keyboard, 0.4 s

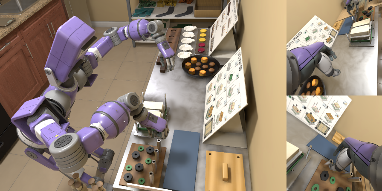R -18 824 688, -1 100 0, 98 1 -22, 20, tips 15 23 124, 16 71 125, 6 44 74, -10 40 66. L 48 785 1141, 0 100 -1, -52 1 85, 42, tips 15 -18 125, 23 -76 125, 6 -75 126, -10 -40 66. Base. Camera 936, -7 65 76, 99 10 0

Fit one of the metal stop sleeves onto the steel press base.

R> f1 s3 x1
